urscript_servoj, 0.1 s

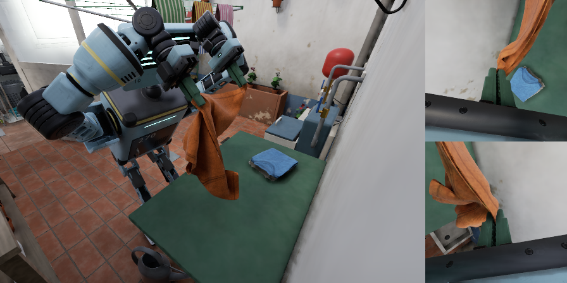R joints 160 26 -72 86 -97 99 -37, 565 -117 1234, 70 9 -70, 70 9 71, 3. L joints 163 21 -74 88 -99 108 -21, 534 103 1235, 71 7 -70, -70 -8 -71, 3. Torso joints 282. Base. Camera 891 -416 1409, -57 62 -55, 72 69 3
servoj([2.7871, 0.4577, -1.2551, 1.5095, -1.6984, 1.7208, -0.6450]) # right
rq_move(248) # right
servoj([2.8479, 0.3733, -1.2838, 1.5385, -1.7229, 1.8775, -0.3680]) # left
rq_move(249) # left
set_torso([0.282])
set_base([0.000, 0.000, 0.0000])

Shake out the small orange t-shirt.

servoj([2.7887, 0.4588, -1.2549, 1.5145, -1.7004, 1.7217, -0.6417]) # right
rq_move(249) # right
servoj([2.8499, 0.3741, -1.2832, 1.5430, -1.7229, 1.8799, -0.3660]) # left
rq_move(242) # left
set_base([0.001, 0.000, 0.0000])
